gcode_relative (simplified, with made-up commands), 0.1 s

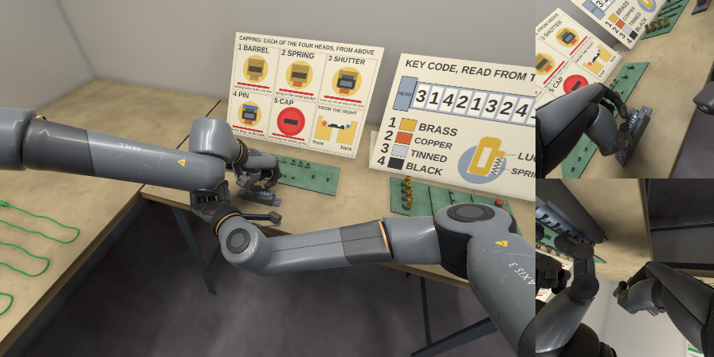R 529 191 918, 81 37 46, 16 61 -78, 0, tips 38 63 102, 25 42 64, 6 40 65, -13 37 59. L 548 64 850, 0 0 -100, -74 67 0, 0, tips 17 -34 108, 25 -57 109, 6 -44 69, -13 -40 62. Base. Head 6 46. Camera 130 8 1322, 69 7 -72, 10 -99 0

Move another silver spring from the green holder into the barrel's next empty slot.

T2 G91 G1 X0.0 Y0.0 Z0.0 A0.0 B0.0 C0.0 S4.9
T2 M100 (thumb) 0.0 -1.4 0.0
T2 M100 (middle) 0.0 0.1 1.1
